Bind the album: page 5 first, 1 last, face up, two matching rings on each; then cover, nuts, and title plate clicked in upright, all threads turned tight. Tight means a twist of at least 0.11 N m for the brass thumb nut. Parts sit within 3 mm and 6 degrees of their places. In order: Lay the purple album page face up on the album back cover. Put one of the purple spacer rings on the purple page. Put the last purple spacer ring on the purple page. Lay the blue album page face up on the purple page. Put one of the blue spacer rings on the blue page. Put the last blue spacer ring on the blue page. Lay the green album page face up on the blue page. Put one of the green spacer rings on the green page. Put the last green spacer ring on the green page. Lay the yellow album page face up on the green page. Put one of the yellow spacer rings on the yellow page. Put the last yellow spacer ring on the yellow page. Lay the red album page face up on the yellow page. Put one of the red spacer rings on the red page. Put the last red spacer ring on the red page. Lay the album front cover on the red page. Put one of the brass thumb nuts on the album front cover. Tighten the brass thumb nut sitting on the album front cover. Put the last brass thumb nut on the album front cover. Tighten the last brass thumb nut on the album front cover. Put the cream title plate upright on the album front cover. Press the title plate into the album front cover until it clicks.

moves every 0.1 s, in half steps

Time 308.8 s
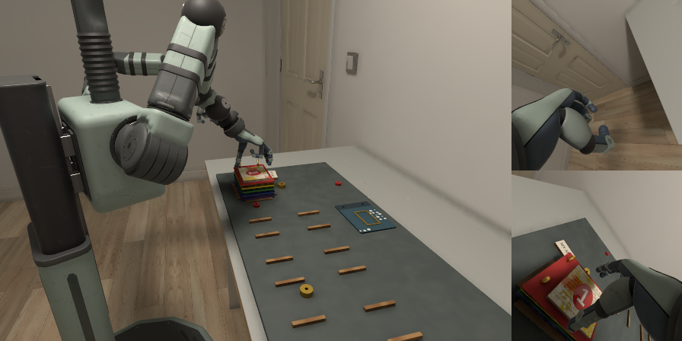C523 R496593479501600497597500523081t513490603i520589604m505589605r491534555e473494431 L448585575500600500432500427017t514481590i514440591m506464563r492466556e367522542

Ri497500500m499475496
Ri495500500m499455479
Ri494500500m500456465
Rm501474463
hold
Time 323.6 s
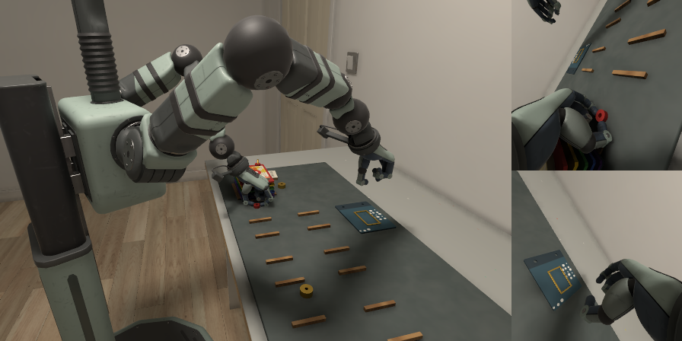C523 R565585420500600500589500545016t514520590i514559592m505537562r492534555e499508361 L499617454500600500401500512006t515475590i515449591m506464563r492466556e448519499

Lt500497500i500504500
Lt500497500i500504501
Lt500497500i500504501
Lt500497500i501504500
Lt500497500i501505500
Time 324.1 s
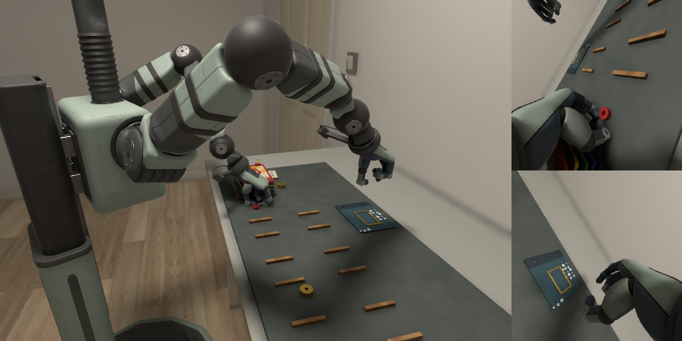C523 R565585420500600500589500545016t514520590i514559592m505537562r492534555e499508361 L499617454500600500401500512000t515471590i516454591m506464563r492466556e448519499

Lt500496500
Lt500496500i500504500
Lt500496500
Lt500496500
Lt500498500i500501500
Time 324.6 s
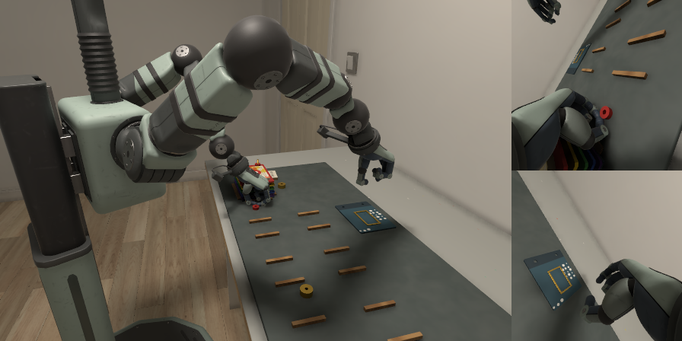C523 R565585420500600500589500545016t514520590i514559592m505537562r492534555e499508361 L499617454500600500401500512000t515466591i516457592m506464563r492466556e448519499

Lt500498498i500503498m500500499r500500499
L497498501t501496497i501506497m500500497r500500498
Lt501494496i502507496r500500497
Lm500500497
Lm500500497r500500498
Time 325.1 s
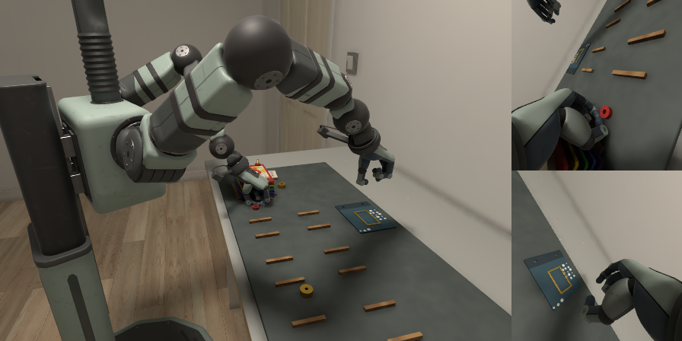C523 R565585420500600500589500545016t514520590i514559592m505537562r492534555e499508361 L499617454500600500401500512000t515466590i516458591m506463559r492466553e448519499

Lr500500498
Lt500498498i500501498m500500499r500500499
Lt500506500i499492500m499500502r500500502
Lt499513502i498483501r500500504
Lt500513501i498483501
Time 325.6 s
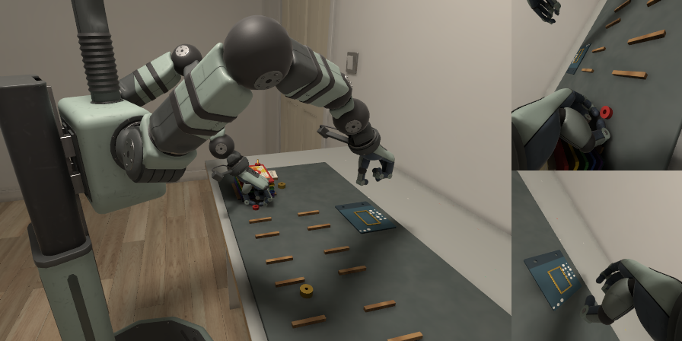C523 R565585420500600500589500545016t514520590i514559592m505537562r492534555e499508361 L499616454500600500401500512006t514474591i515447591m505463559r492466554e448519499

Lt499510500m500500502
Lm500500503
hold
Lt500501500
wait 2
L497490501
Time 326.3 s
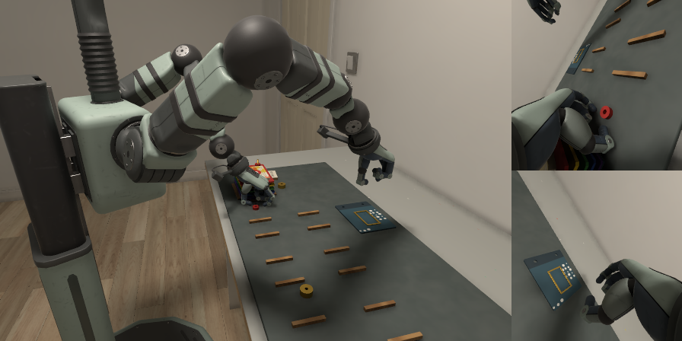C523 R565585420500600500589500545016t514520590i514559592m505537562r492534555e499508361 L499616454500600500401500512017t514481590i514439591m505463562r492466555e448519499

L496476500
L496464500
L496460500
L497470501
L499486502
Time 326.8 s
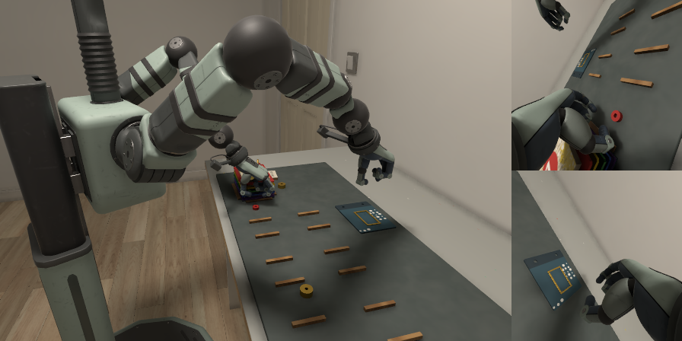C523 R565585420500600500589500545016t514520590i514559592m505537562r492534555e499508361 L498609455500600500401500512017t514481590i514439591m505463562r492466555e444514500

hold
L498498499
hold
L497498494
L497498489
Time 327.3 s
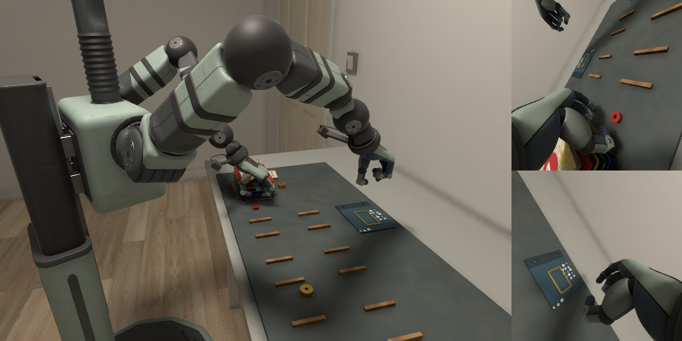C523 R565585420500600500589500545016t514520590i514559592m505537562r492534555e499508361 L498609454500600500401500512017t514481590i514439591m505463562r492466555e444514499

L497504489
L498512492
L497512496
L496506498
hold
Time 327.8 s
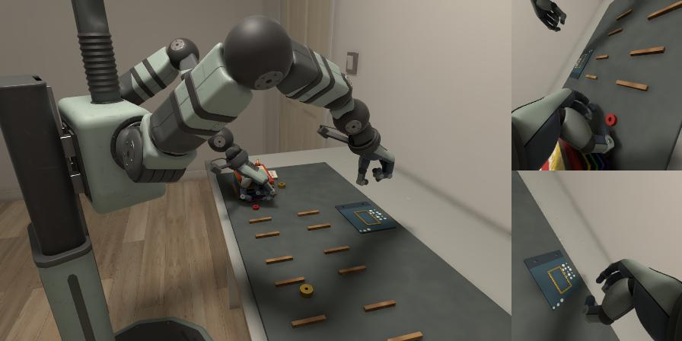C523 R565585420500600500589500545016t514520590i514559592m505537562r492534555e499508361 L498611452500600500401500512017t514481590i514439591m505463562r492466555e446515498

hold
L496510498
L497522494
L497528494
L496524495t500498500i500502500
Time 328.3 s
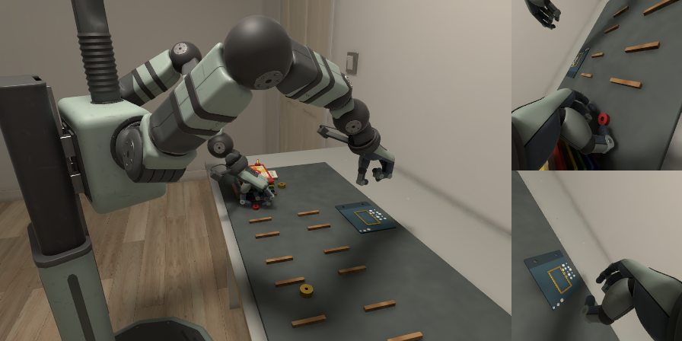C523 R565585420500600500589500545016t514520590i514559592m505537562r492534555e499508361 L498615451500600500401500512017t514481590i514439591m505463562r492466555e448517496

L496516498t501495500i501505500
hold
L497502501i500505500
Li500505500
Lt500499500
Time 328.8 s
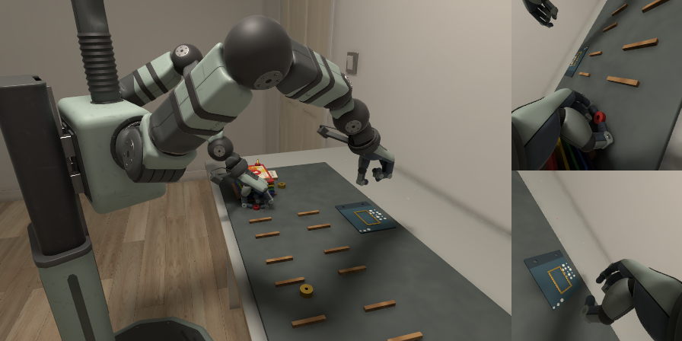C523 R565585420500600500589500545016t514520590i514559592m505537562r492534555e499508361 L498617451500600500401500512009t515476590i515445591m505464562r492466555e449519496

Lt500498500i501505500
Lt500497500
Lt500499500i500500501
Lt500499499i500502499m500500499
Lt500497498i500504498m500500497r500500498
L497500501t501495497i501506497
L497486501m500500497r500500497
L497470501t500497499i500504499m500500497
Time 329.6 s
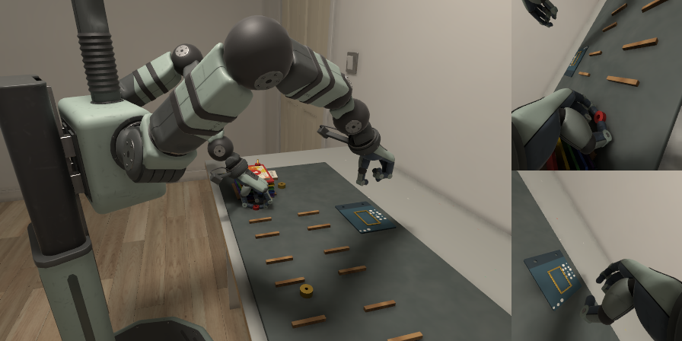C523 R565585420500600500589500545016t514520590i514559592m505537562r492534555e499508361 L498616451500600500401500512006t515475590i515448591m505463559r492466553e448518496

L497448501500498500500t500498500i500502500r500500498
L497430501500496500500m500500497r500500498
L496414507501494498500
L492408519501492498500r500499499e455450516
L486424547500490500500e451462540
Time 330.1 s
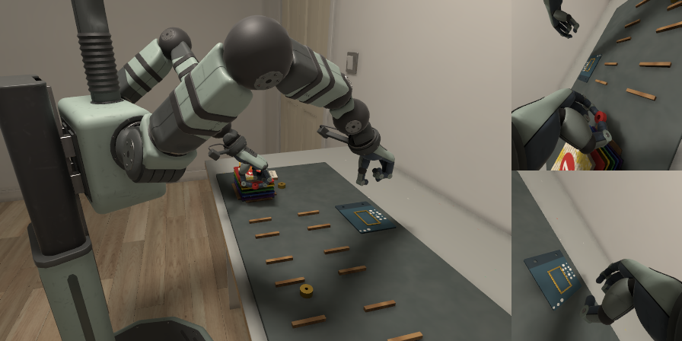C523 R565585419500600500589500545016t514520590i514559592m505537562r492534555e499508361 L498598452501600500400501508007t515475590i515448591m505463556r492466550e440507498

L478450574499490502500
L474478593500490500500
L473496597500490500500
L473504597500490500500
L473504597500492500500
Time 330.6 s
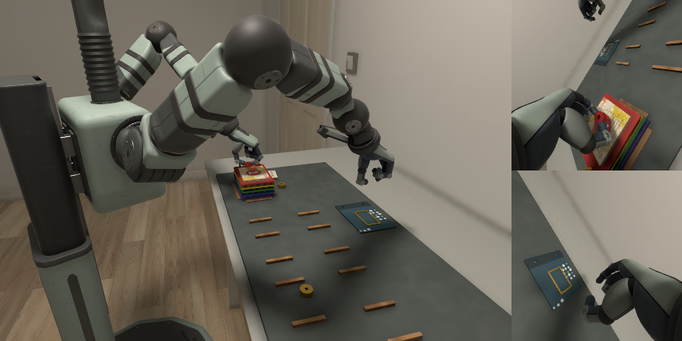C523 R565585420500600500589500545016t514520590i514559592m505537562r492534555e499508361 L492592475500600500400500499007t515475590i515448591m505463555r492465550e426503514

L473506592502492501500
L476506582502494501500
L481508565500496500500e463520548
L486508547e473522538
L490506527
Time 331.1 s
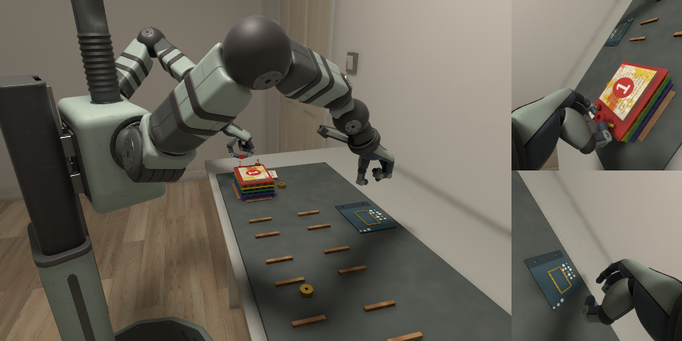C523 R565585420500600500589500545016t514520590i514559592m505537562r492534555e499508361 L487594494500600500400500495007t515475590i515448591m505463555r492465550e415507528

hold
hold
hold
hold
hold
L493504496
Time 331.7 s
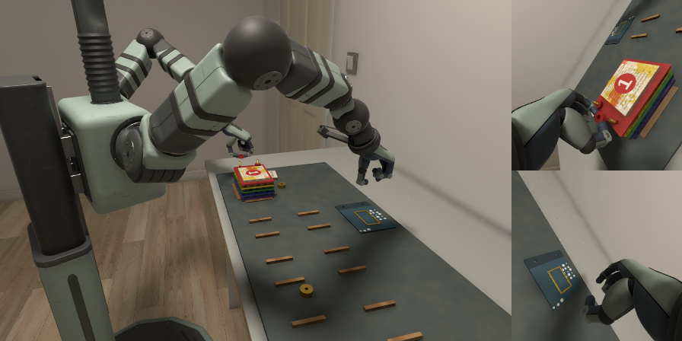C523 R565585420500600500589500545016t514520590i514559592m505537562r492534555e499508361 L486594495500600500400500495007t515475590i515448591m505463555r492465550e414508528

L491510491
L492510493
L495508497
L496506498
L498506499
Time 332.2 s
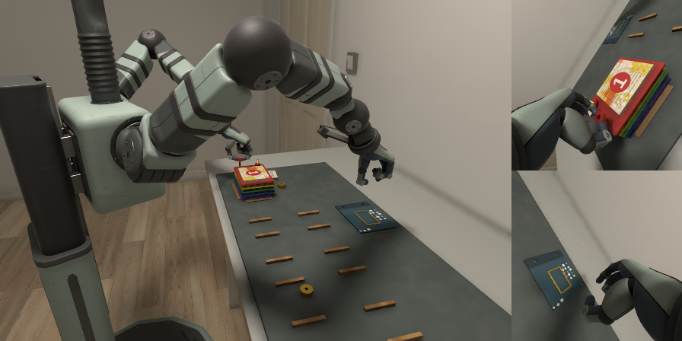C523 R565585420500600500589500545016t514520590i514559592m505537562r492534555e499508361 L485596494500600500400500494007t515475590i515448591m505463555r492465550e416508528

hold
L497502501
hold
L496502500
hold
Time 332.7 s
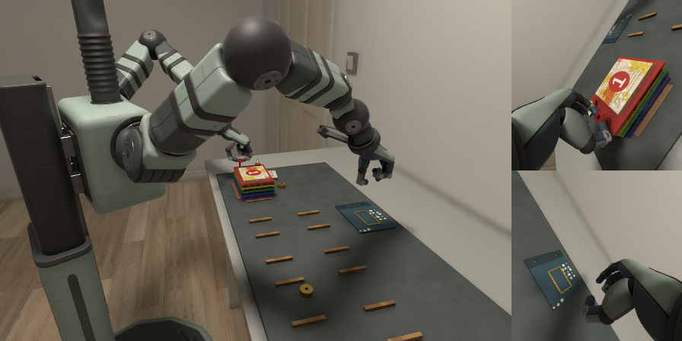C523 R565585420500600500589500545016t514520590i514559592m505537562r492534555e499508361 L485597494500600500400500495007t515475590i515448591m505463555r492465550e416509528

L497502501
hold
hold
hold
L498508499
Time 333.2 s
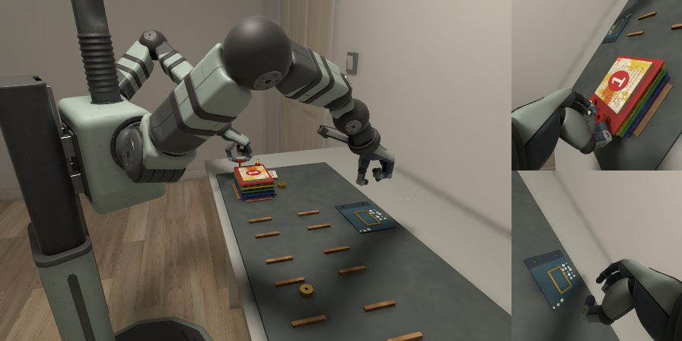C523 R565585420500600500589500545016t514520590i514559592m505537562r492534555e499508361 L485598494500600500400500495007t515475590i515448591m505463555r492465550e416509528

L498516499
L497518501i501503499m500500501
L497516501
L497512501t500499500i500501500m500499500
L497506501t500501500i500499500m500500499
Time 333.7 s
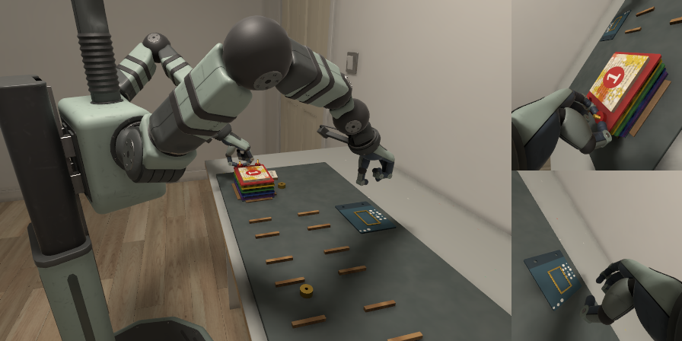C523 R565585420500600500589500545016t514520590i514559592m505537562r492534555e499508361 L485602494500600500400500495007t515475590i515448592m505463556r492465550e419511529

hold
Lt500501500i500498500
Lt500501500
Lt500503500i499497500
Lt500504500i499495500m500500501
